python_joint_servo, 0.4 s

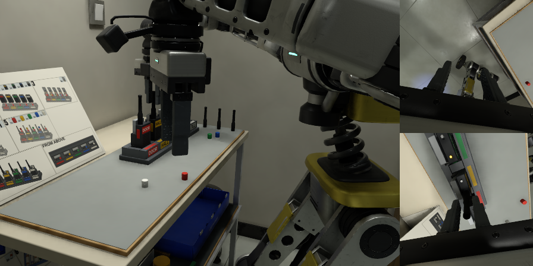R joints 118 46 -120 98 -72 79 163, 463 -236 982, 0 0 -100, -88 47 0, 23. L joints 101 77 -82 118 -78 106 62, 350 335 1039, 0 0 -100, 33 -94 0, 54. Torso joints 393. Base. Camera 312 781 1180, 0 -96 -28, -100 -2 4
right.servo_j([2.057, 0.797, -2.096, 1.705, -1.258, 1.375, 2.845])
right.gripper.move(0.023)
left.servo_j([1.767, 1.348, -1.426, 2.058, -1.369, 1.841, 1.081])
left.gripper.move(0.054)
torso.move(0.393)
base.move(0.000, 0.000, 0.000)

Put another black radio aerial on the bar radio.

right.servo_j([2.139, 0.790, -2.041, 1.660, -1.188, 1.497, 2.818])
